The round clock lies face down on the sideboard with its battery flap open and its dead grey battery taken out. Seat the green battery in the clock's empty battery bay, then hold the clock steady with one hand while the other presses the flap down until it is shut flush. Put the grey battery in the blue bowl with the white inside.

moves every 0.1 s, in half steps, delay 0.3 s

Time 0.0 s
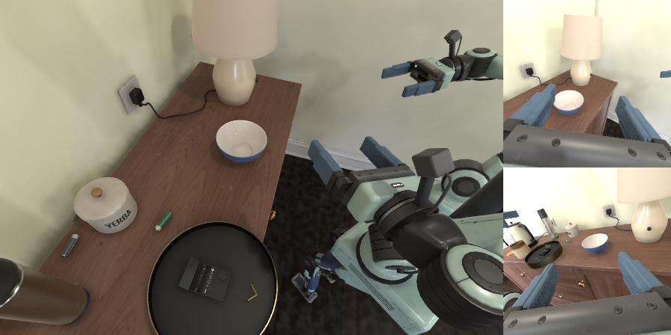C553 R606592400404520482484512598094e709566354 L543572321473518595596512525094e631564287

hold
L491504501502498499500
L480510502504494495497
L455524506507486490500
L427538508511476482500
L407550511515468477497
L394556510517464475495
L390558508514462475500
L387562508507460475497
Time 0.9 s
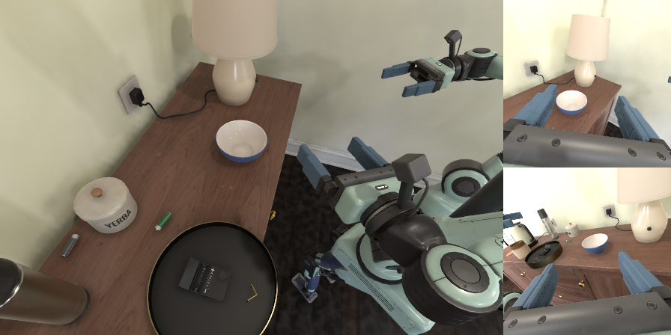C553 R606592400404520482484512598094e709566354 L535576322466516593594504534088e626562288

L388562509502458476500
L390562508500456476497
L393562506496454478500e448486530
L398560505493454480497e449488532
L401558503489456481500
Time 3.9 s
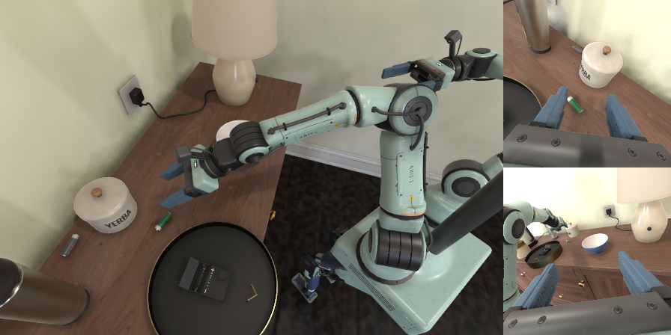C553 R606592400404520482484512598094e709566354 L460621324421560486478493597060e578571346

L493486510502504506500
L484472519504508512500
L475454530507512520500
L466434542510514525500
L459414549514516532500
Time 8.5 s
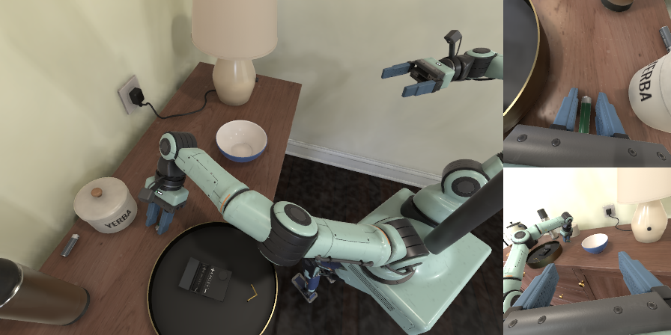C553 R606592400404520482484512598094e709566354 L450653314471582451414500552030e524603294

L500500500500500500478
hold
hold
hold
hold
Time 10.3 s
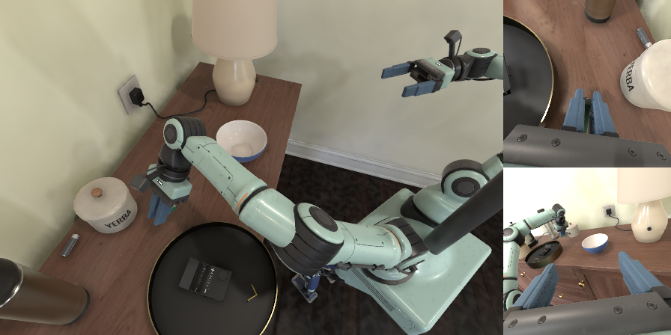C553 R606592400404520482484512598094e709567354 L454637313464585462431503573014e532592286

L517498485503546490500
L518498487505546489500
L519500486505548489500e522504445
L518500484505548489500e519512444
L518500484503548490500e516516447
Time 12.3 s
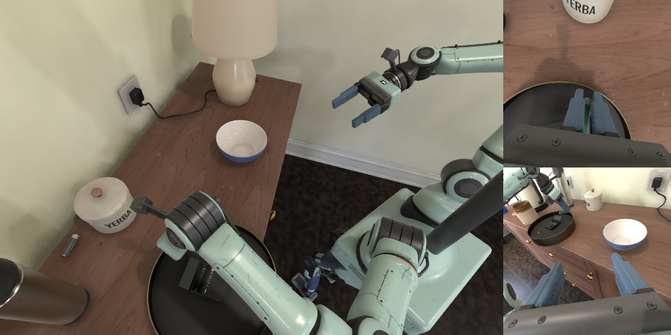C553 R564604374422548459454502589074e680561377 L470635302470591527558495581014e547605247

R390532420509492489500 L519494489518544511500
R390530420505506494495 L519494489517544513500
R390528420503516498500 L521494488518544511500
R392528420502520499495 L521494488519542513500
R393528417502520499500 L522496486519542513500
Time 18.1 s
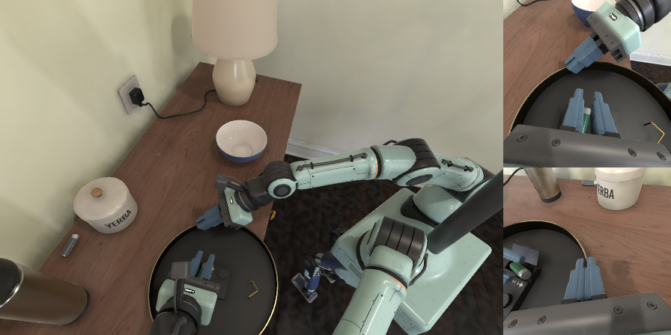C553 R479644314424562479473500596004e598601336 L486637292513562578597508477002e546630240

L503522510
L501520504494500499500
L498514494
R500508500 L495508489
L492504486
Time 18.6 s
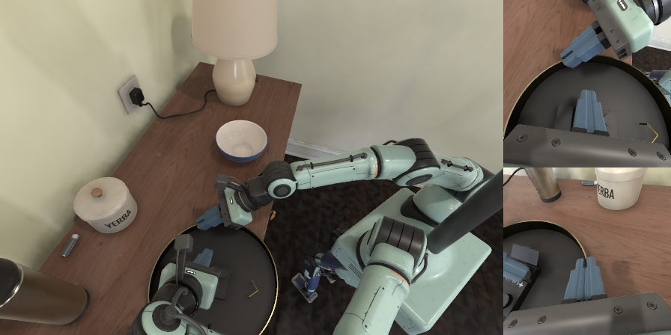C553 R479644314424561479473500596004e598601336 L487640294516574565597500476000e545624242

R501508502 L491504487
R501508504500498500500 L489504488
L488508487
R502508506500496500500 L489510485
L492516486
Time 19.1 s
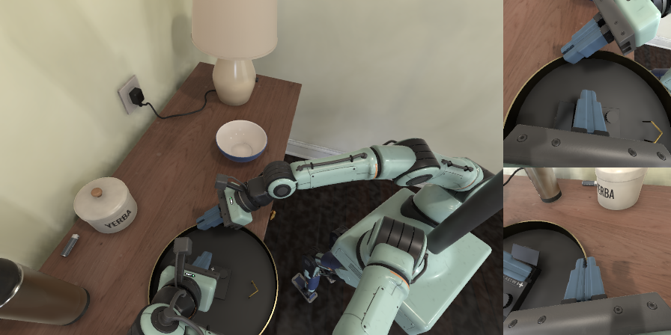C553 R479644313424561479474500596004e598601336 L486641293517574565597500475000e544625242

L493520487
L493524487
L495524489
L496522488
L496522488
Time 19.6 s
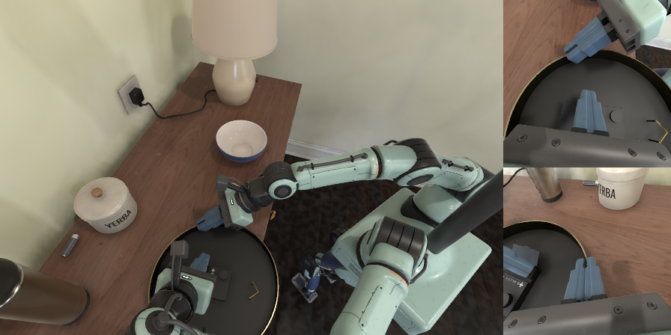C553 R480644313424561478473500596004e598600336 L485642292517573566597500475000e544626242

hold
hold
hold
R498508511 L499506491
R497508510 L499496488
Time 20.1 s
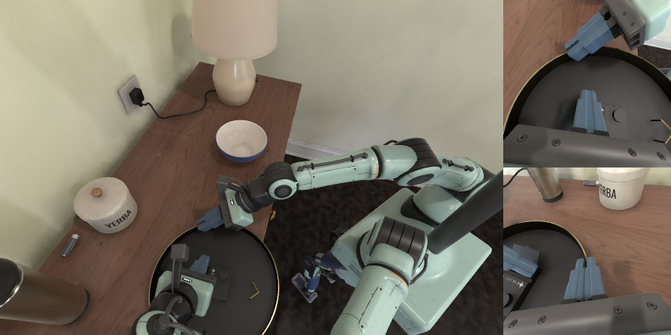C553 R480644313424561478473500596004e598600336 L484643292516573567597501475000e544627242

R496508508502500499500 L498492487
L498490487
L498498494
L500506503
L500518503
L501524502
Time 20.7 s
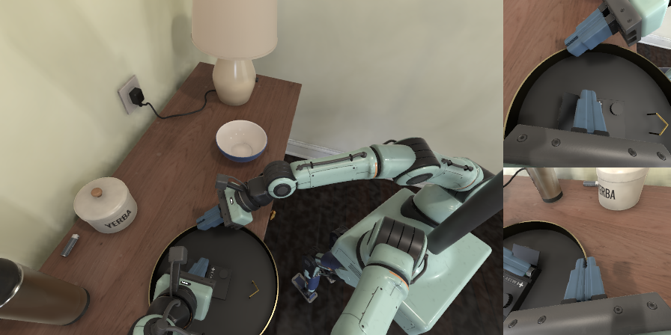C553 R479644313424561478472500596004e598601337 L484642290516574565597500476000e544625242

L500528500
L500532500
hold
R498508501
hold
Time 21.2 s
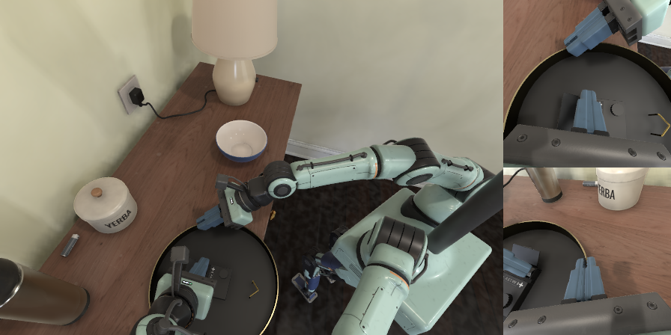C553 R479644313424561479473500596004e598601337 L485643290515573566597502476000e545626242

hold
L497520500
L496506501
L487488502491500501500e494470512
L472468506489500508500e489450523
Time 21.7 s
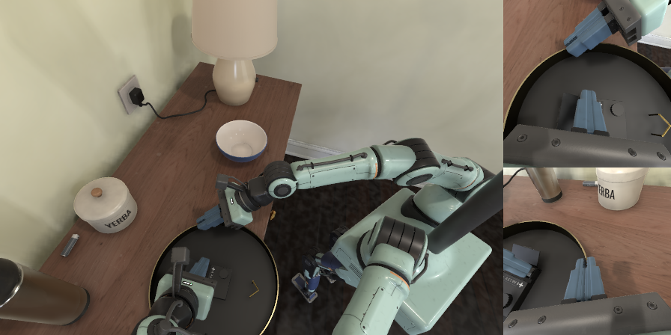C553 R479644313424561479473500596004e598601337 L485643290515573567597502476000e545627242

L454458511487500517500e480438534
L442458515487500519500e467446546
L436478514489500515500
L438498513
L459520508
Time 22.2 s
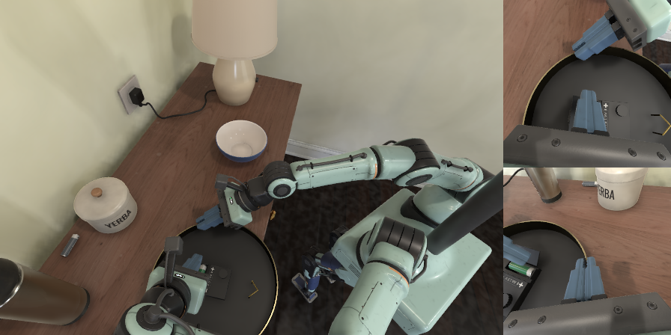C553 R479644314424561479473500596004e598601337 L478638292511578561597506475000e541618247

L482534503
L506530498
L520514493
L530494490
L535482490
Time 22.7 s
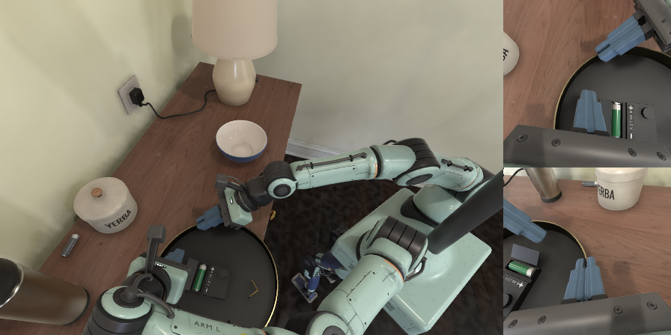C553 R479644314424561479473500596004e598601337 L471641293508581559596509475000e537618252

L539482489
L542488489
L543500488
L537508490
L536518491
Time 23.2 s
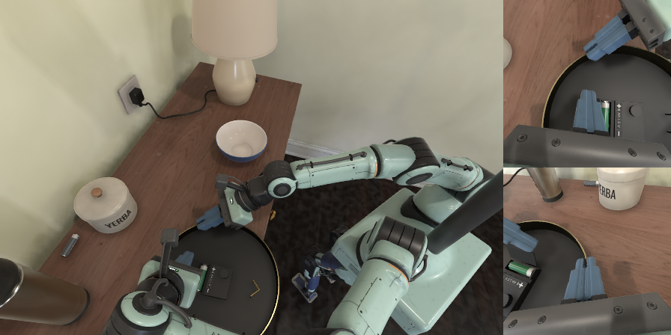C553 R479644313424561478472500596004e598601337 L478638291508581559596509475000e543617246

L531526492
L523526494
L512524496
L504522499
L503524498
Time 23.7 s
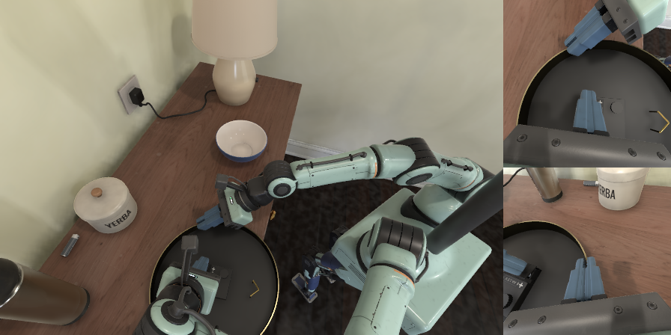C553 R479644313424561478472500596004e598601337 L485642289507580559597509475000e549620239

L502526499
L502526499
L502528499
hold
hold
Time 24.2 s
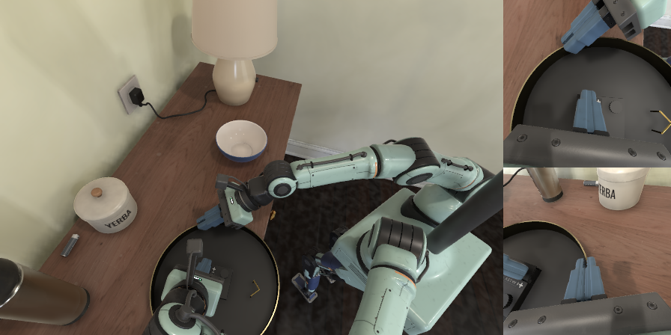C553 R480644313424561478472500596004e598601337 L486643289506580560596511475000e550621238

R498506501500502500526 L502510499
R498504501 L502494499
R497498500500502500500 L500478497
L498460497499500498510
L489438495500496500508
R501498502 L477430499503490500506
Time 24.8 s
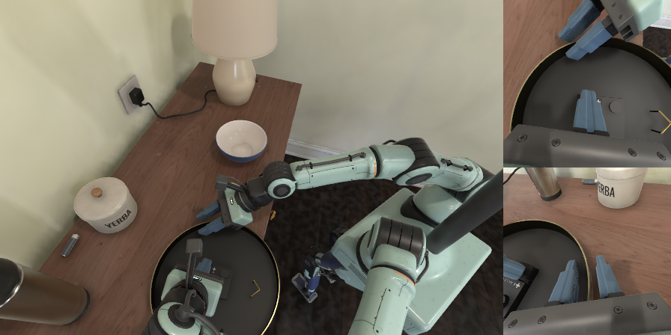C553 R479645314424561479473500596030e598601337 L486642289508580559597509475000e550620239

R501486502 L458446503508478501500
R508470504500500500505 L443472510511466502505
R529448519500496500500 L431494511514458502500
R550436535500492500507 L427504511515454504506
R572438559498488501500 L425506512515454504500
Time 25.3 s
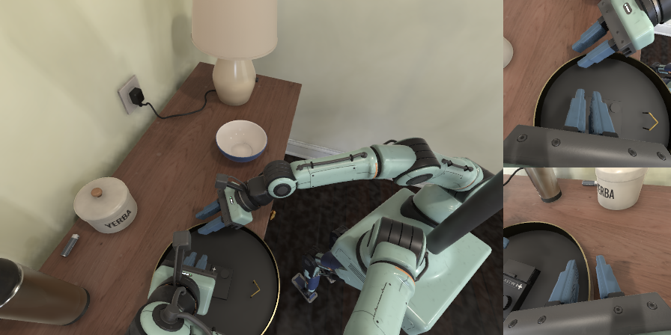C553 R480642314424562479473500596035e598600337 L480631289501578562598510486017e547615243

R587448573498486501508 L425506512515454504506
R595458579498484501500 L425506512515454504500
R598460580500482500508 L424508511515454504506
R598462580500480500500 L424508511515454504500
R599462582500480500508 L423508509515454504505
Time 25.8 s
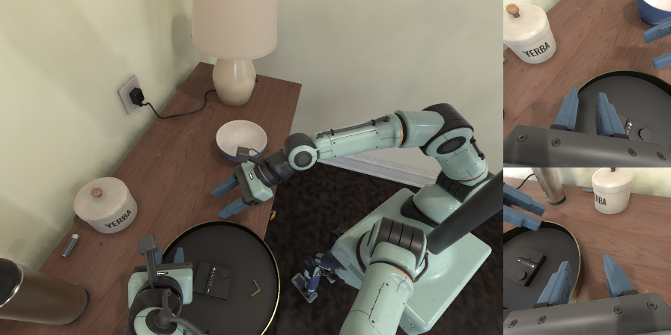C553 R494630325425561473466500594050e611580350 L464631292478571567597512520029e546617243

R599464582500482500500 L425506510515454504500
R602464582500484500506 L424506508515454504506
R602466579500488500500 L424506508515454504500
R603468581500494500504 L424506508515454504506
R603470581498502501500 L426506507515454504500
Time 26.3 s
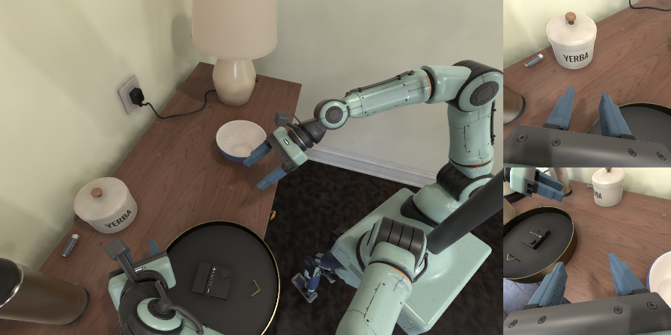C553 R515622342429560463454500589072e629569371 L448633294455563563585510552046e545619243

R604472582498508501504 L428508506515454504505
R604472582498512501500 L430508506515454504500
R604472582500514500504 L432510505515456504503
R603474581500514500500 L430512506512460503500
R605476580498514501505 L427518508508468504500
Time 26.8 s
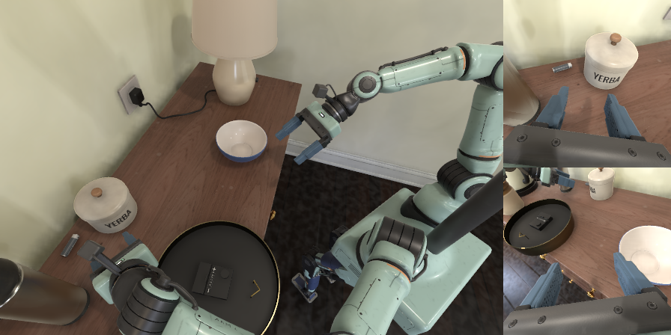C553 R537616359428559464455500589080e652563380 L432635295434555551563504577057e542617246

R606476578498514501500 L418524513506474505500
R606476578498514501503 L415532515504480505500
R605476577500514500500 L423532514502484506500
R597478573500514500500 L441528511501488504500
R580482558500510500500 L465516506
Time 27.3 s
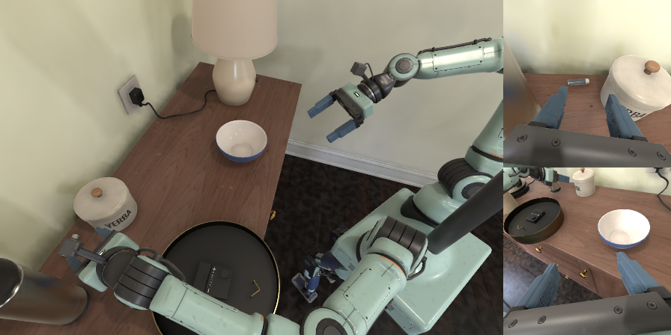C553 R559610376423558471464500593092e676561379 L417638298422550538544500590060e534617256

R558488542500508500500
R532494524
hold
hold
hold
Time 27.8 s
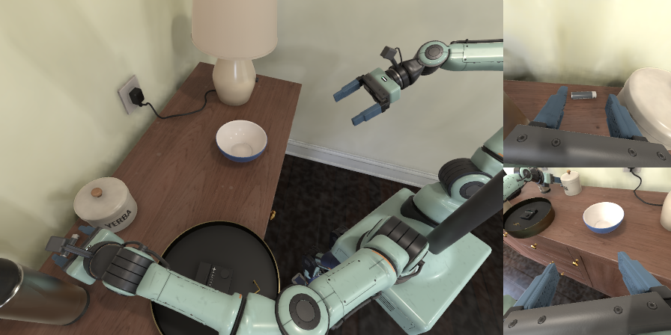C553 R575607387421557477471499596092e690562374 L409642299419548534539500592060e529620262

hold
L500500500e504478505
Le503466510
Le505456514
Le503460515
Le503462518
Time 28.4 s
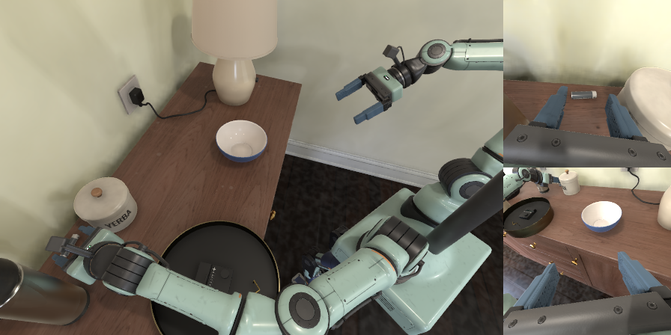C553 R575607388421557477472500596092e690562374 L409642299419548534539500592060e529618263

Le503466518
Le501468519
Le501470519
Le501472519
hold
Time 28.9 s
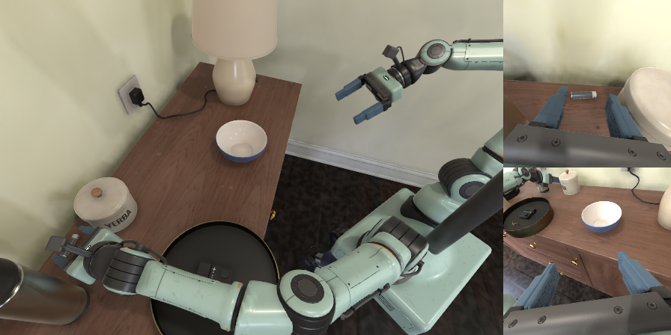C553 R575607388421557477472500596092e690562374 L409642299419548534539500592060e530610266

Le501484514
hold
hold
hold
hold
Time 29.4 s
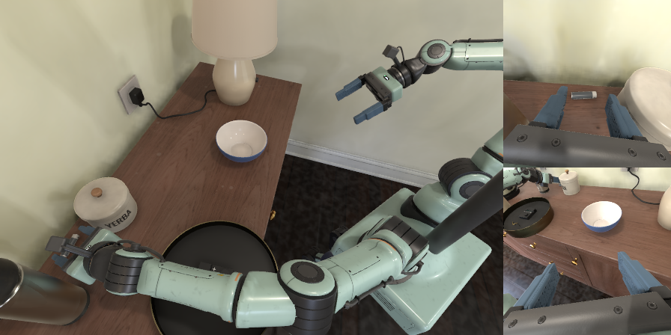C553 R575607388421557477472500596092e690562374 L409642299419548534539500592060e530606270

L489510505500500500505
L477522509501500502500e481538509
L462536515e469566518
L455544516502500503500e463580524
L456544517e466580532
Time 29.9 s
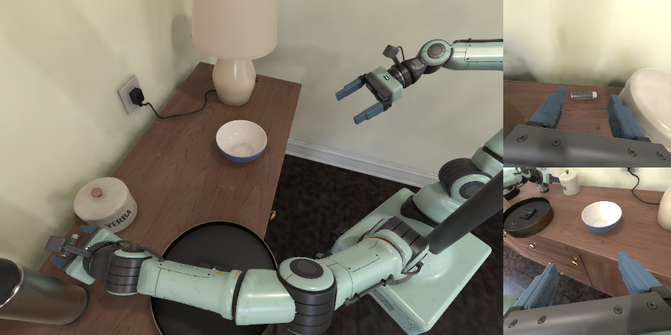C553 R575607388421557477472500596092e690562374 L407643300419548534539500592065e529608271

L463538514501500504500e472570533
L474530512
L482524506
L490514503
hold
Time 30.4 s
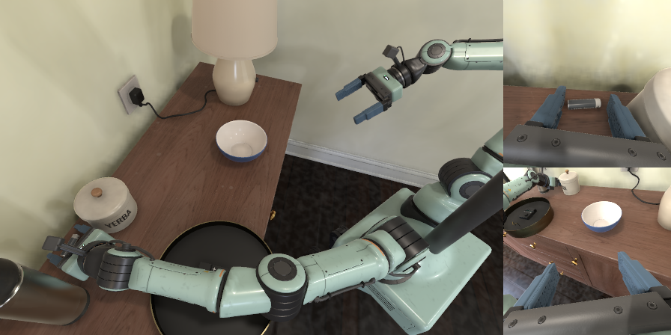C553 R575607388421557477472500596092e690562374 L399651303418546535539500592065e522623276

hold
hold
R500500500 L498502501500498500479
hold
hold
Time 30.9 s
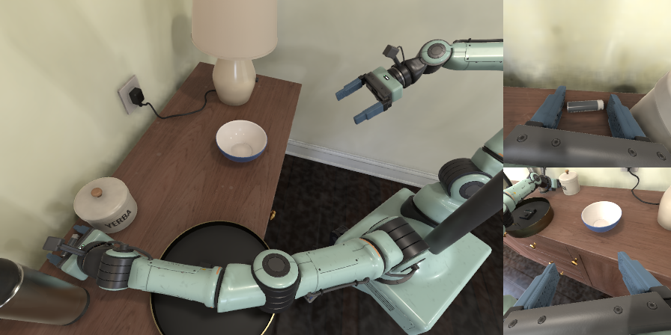C553 R575607388421557477472500596092e690562374 L398653303418546535539500592065e521625279

hold
L500502500
hold
hold
hold
L508488497
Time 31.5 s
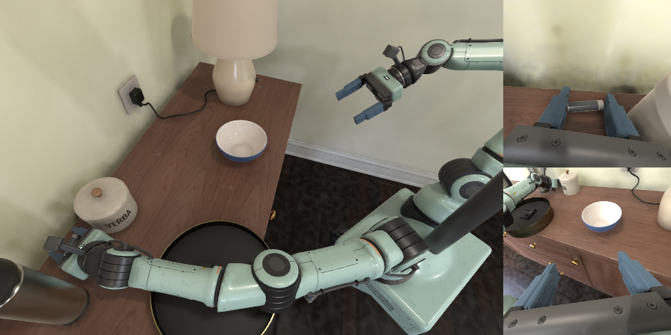C553 R575607388421557477472500596092e690562374 L398653303418545534538500592053e521625278

L515474494
L526450488
L535434484
L543418481499500496500
L547410483499502491500
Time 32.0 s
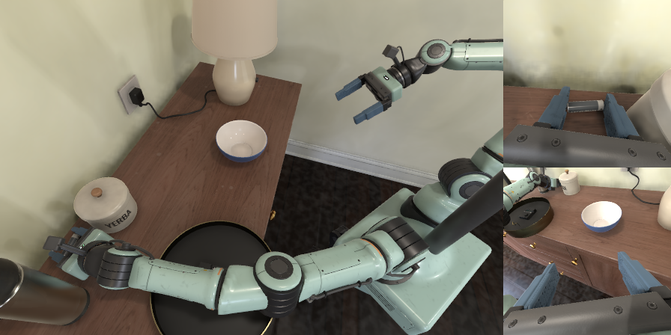C553 R575607388421557477472500596092e690562374 L400650303418546534538500592053e523621275

L551398485495502486500
L556392489493500483500e536424496
L567402511493494480500e542410507
L577426541492488476500e548400522
L582460572494482475500e552394544
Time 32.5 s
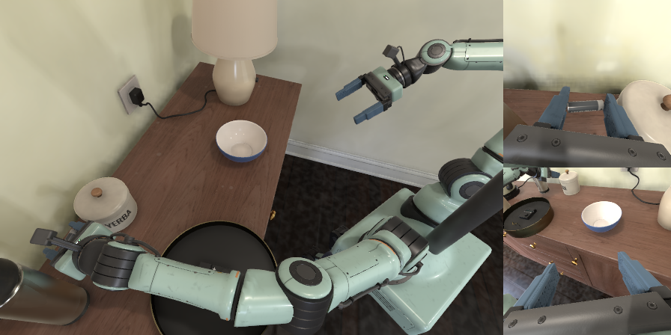C553 R575607388421557477472500596092e690562374 L410631299421551533539500592053e530605270

L583486590494478475500e549400561
L583504600494476475500
L582508603495474476500
L582506603495474476500
L585506604495474476500
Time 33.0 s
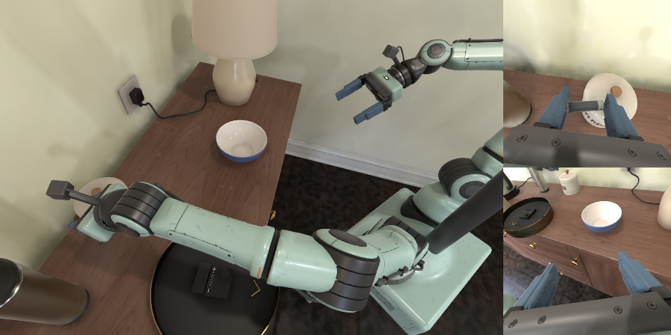C553 R575607388421557477472500596092e690562374 L426621313428566522527498596053e540584279

L587504603495474476500
L590504600495476476500
L592504599495482479500
L595506597496488481500
L598504594498494484500
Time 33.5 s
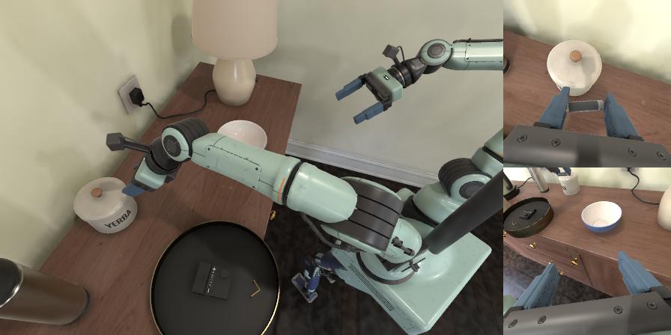C553 R575607388421557477472500596092e690562374 L444623335437578506509499600053e546575293

L601504595499500486500
L604504592501502487500
L606504591499504486500
L606504588499502486500
L606504588499502486500
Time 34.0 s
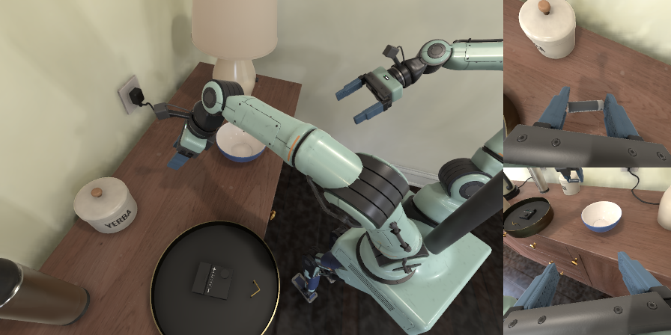C553 R575607388421557477472500596092e690562374 L465624355447585502504500600053e548572300

L608506587499502486500
L607506586499504488500
L599514579500502490500
L587522568500502493500
L566528551
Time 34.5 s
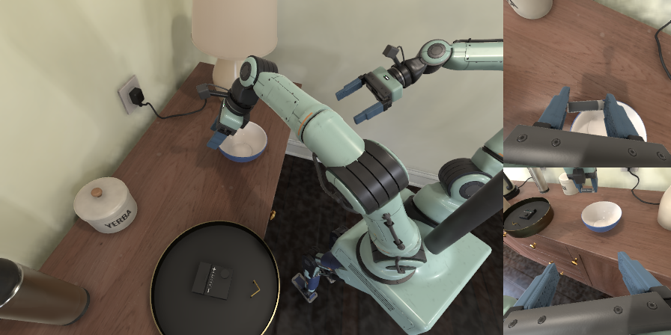C553 R575607388421557477472500596092e690562374 L487625373455589502506500600053e549572306

L547526535
L527518517
hold
hold
hold
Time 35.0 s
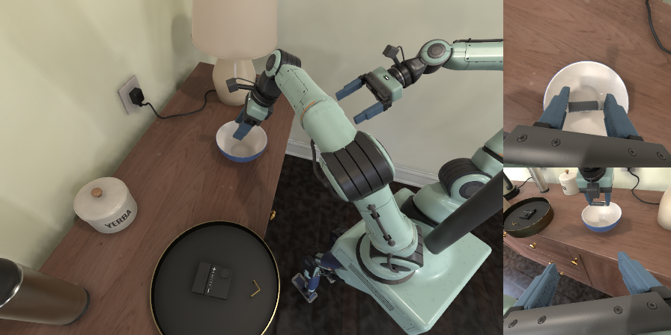C553 R575607388421557477472500596092e690562374 L501629384458591503506500600053e547573311

L498512501e490508500
L497528502
L494552502
L492570503
L491580501
L492580503
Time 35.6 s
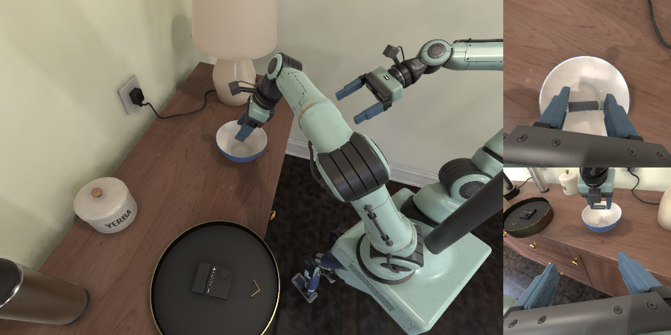C553 R575607388421557477472500596092e690562374 L501633384458591503506500600053e546575311

L494564502
L497548502
L498532501
L500524500
hold
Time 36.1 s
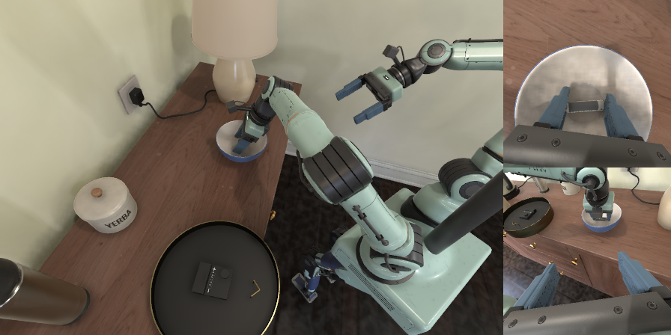C553 R575607388421557477472500596092e690562374 L499648385458591503506500600053e542579312

L500508500500498500510
L500502500500498500507
hold
hold
hold
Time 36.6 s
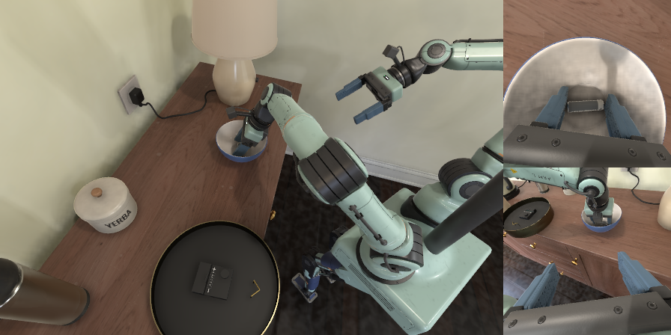C553 R575607388421557477472500596092e690562374 L499651385458591503506500600060e541580313

hold
hold
L502484499
L503464500
L504428499
L509400499501500502507
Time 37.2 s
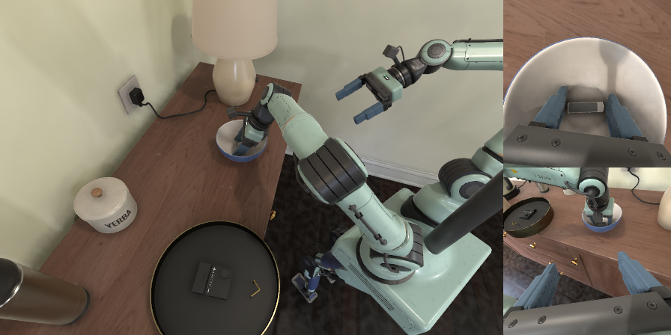C553 R575607388421557477472500596092e690562374 L499651385458591502506500600060e541580313

L513380493501500504500
L518376487501500512519
L522384479502502523500
L523396474502500533507
L521420475502500533500
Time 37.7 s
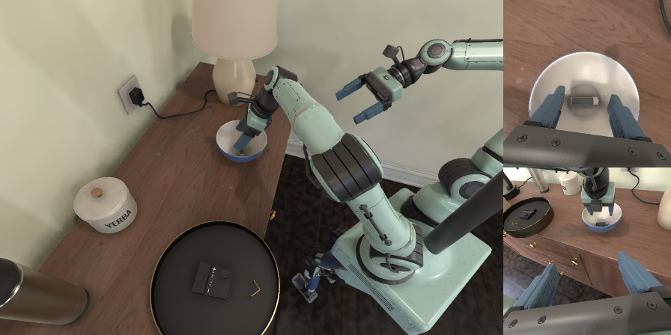C553 R575607388421557477472500596092e690562374 L501634384457590503506500600082e548573310

L516444481502500526500
L509470489
hold
hold
hold
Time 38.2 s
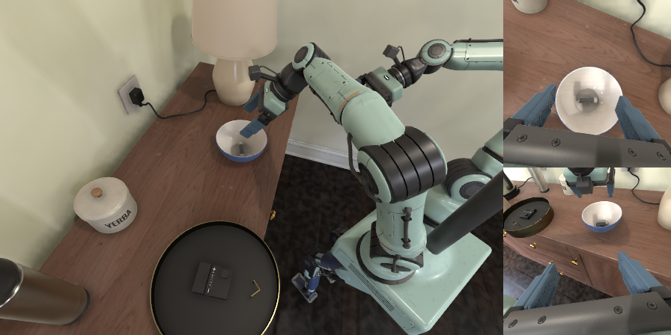C553 R575607388421557477472500596092e690562374 L505616380440580504506499600093e561564305

hold
hold
hold
hold
hold
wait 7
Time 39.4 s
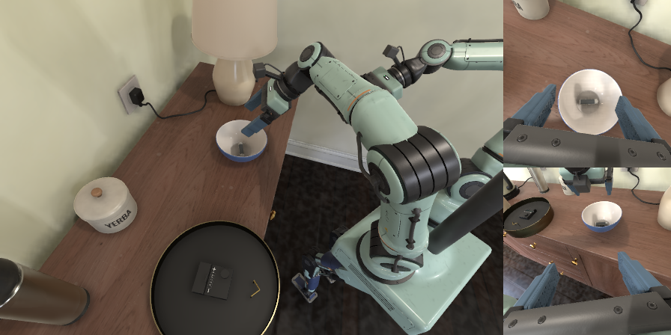C553 R575607388421557477472500596092e690562374 L506615379439579504506500600093e562564305

hold
hold
hold
hold
hold
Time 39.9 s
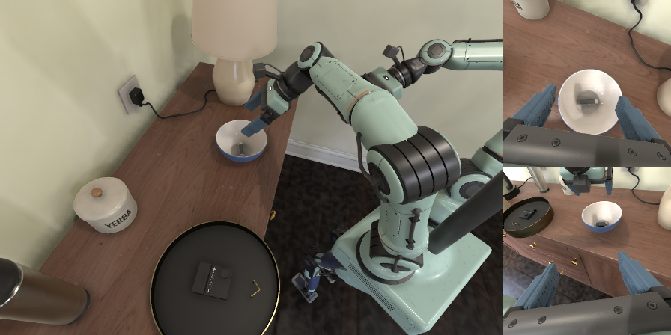C553 R575607388421557477472500596092e690562374 L506615379439579504506500600093e562564305

done
